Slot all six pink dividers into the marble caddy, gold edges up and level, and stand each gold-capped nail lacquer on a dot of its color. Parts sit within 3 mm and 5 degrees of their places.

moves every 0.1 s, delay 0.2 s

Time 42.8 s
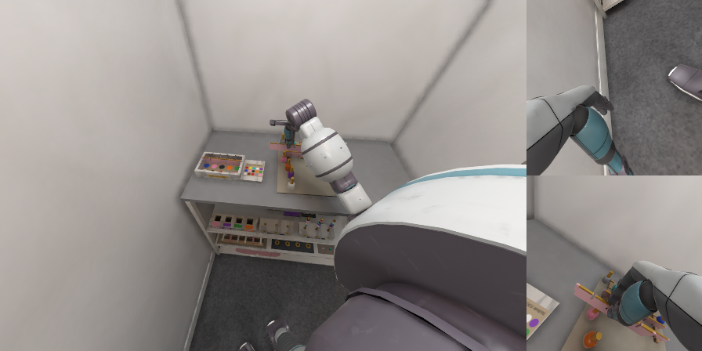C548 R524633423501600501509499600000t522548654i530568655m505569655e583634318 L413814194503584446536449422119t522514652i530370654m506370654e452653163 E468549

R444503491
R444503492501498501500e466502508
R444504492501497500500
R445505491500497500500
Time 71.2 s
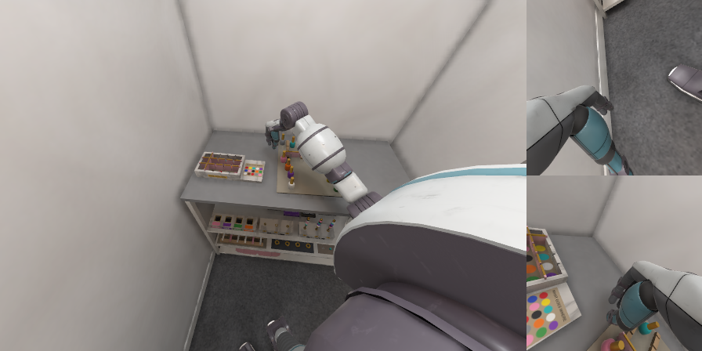C548 R517642434498600501466498594014t521541654i530575654m505575655e591628321 L413814195503584447536449422119t522514652i530370654m506370654e452653164 E468549

R553508504499518499500
R551510504499518499500
R548513503499517498500
R537515502499513498500
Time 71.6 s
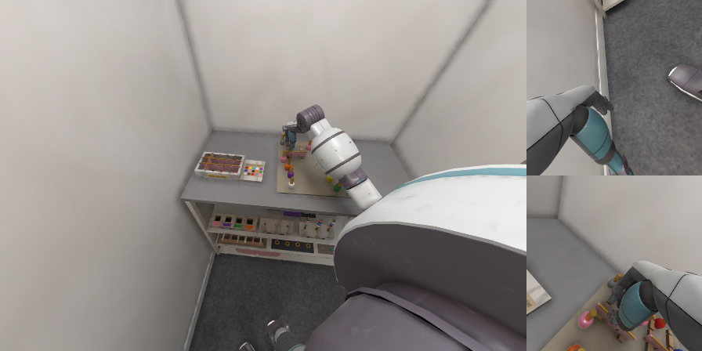C548 R540645435499600501492499600014t521541654i530575654m505575655e598629315 L413814195503584447536449422119t522514652i530370654m506370654e452653164 E468549

R523515501500508499500
R510510501500504499500
hold
hold
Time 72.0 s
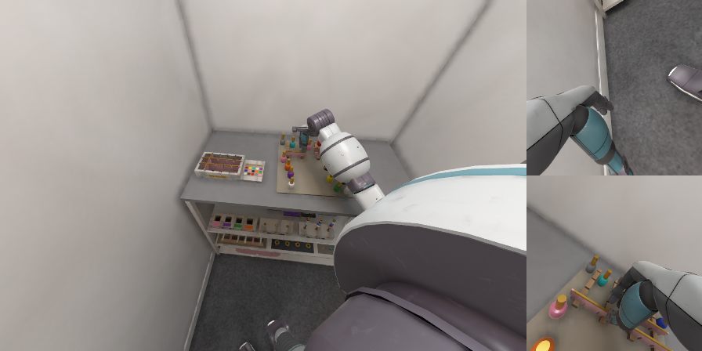C548 R554650436499600500509500600014t521541654i530575654m505575655e600630311 L413814194503584447536449422119t522514652i530370654m506370654e452653164 E468549

hold
R501508499
R501514499
R501516499
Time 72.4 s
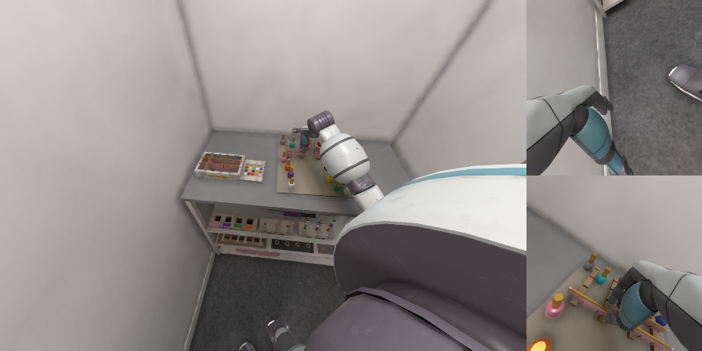C548 R554651436500600500509500600014t521541654i530575654m505575655e600630311 L413814195503584447536449422119t522514652i530370654m506370654e452653164 E468549

R500511500
R500506500
hold
hold
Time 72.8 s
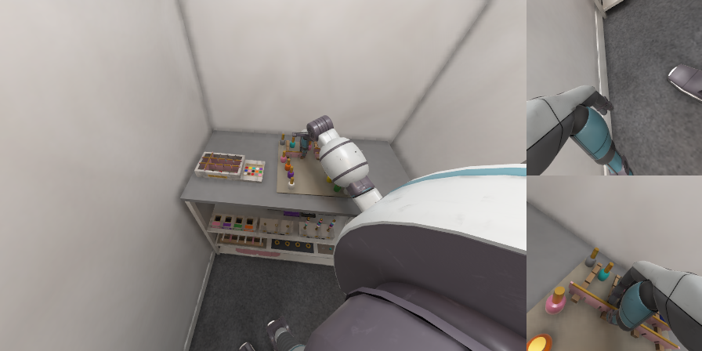C548 R554657436500600500509500600014t521541654i530575654m505575655e600631309 L413814195503584447536449422119t522514652i530370654m506370654e452653164 E468549

Rt500503500i500499500m500497500
Rt500506500i500495500m500494500
Rm500494499
Rt500506500i500495500m501494499
Rt500505500i500495500m501494500
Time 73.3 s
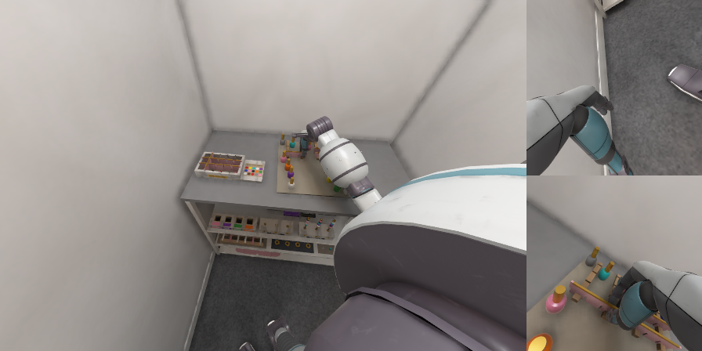C548 R554657436500600500509500600007t521545654i530572655m505571655e600631309 L413814195503584447536449422119t522514652i530370654m506370654e452653164 E468549

Rt500501500i500495500m500499500
Rt500503499i500499499m500499499
R500501500t501507497i499498498m500498498
Rt501510496i499497498
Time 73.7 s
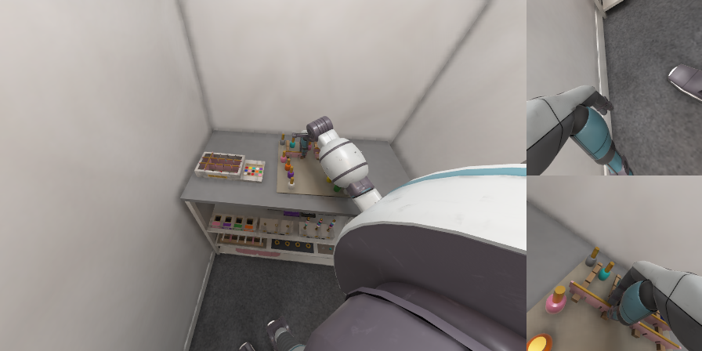C548 R554656436500600500509500600002t521546654i530568655m506568655e600631309 L413814195503584447536449422119t522514652i530370654m506370654e452653164 E468549

R500496500m500497499
R500491500t501508498
R500483500
R500477500
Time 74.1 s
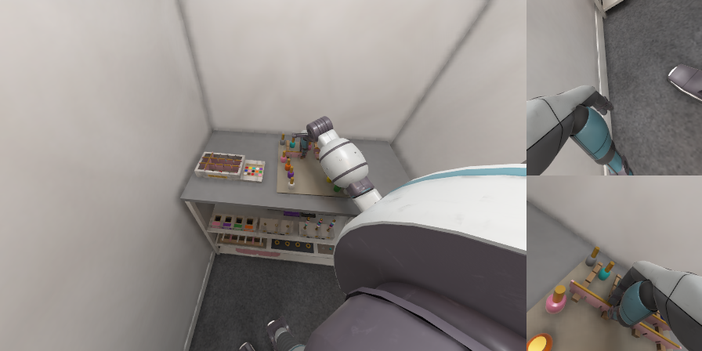C548 R554656436500600500509500600000t521548653i529569654m506568655e600631310 L413814194503584446536449422119t522514652i530370654m506370654e452653164 E468549

R500472500
R499473500
R500483500
hold
